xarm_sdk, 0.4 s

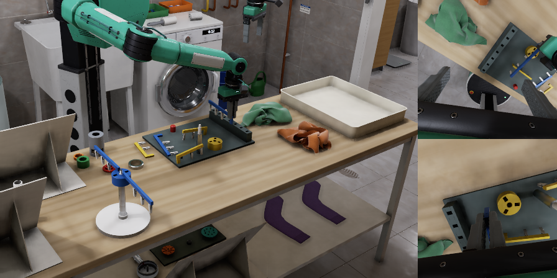R 681 -47 156, 1 -1 -100, -48 -88 0, 7. L 653 151 415, 0 0 -100, 0 -100 0, 110. Base. Camera 1460 -1649 1017, -42 77 -48, 87 50 4
right.set_servo_cartesian([681.2, -47.4, 156.0, 179.9, -0.7, -28.7])
right.set_gripper_position(53)
left.set_servo_cartesian([652.6, 150.9, 415.3, 180.0, 0.1, 0.1])
left.set_gripper_position(850)
base.move(0.0, 0.0, 0.0)

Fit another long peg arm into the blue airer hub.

right.set_servo_cartesian([670.6, -154.0, 193.2, 179.8, -0.2, -43.0])
right.set_gripper_position(0)
left.set_servo_cartesian([652.6, 149.4, 415.6, 180.1, 0.1, 0.1])
base.move(-0.1, -0.1, 0.0)
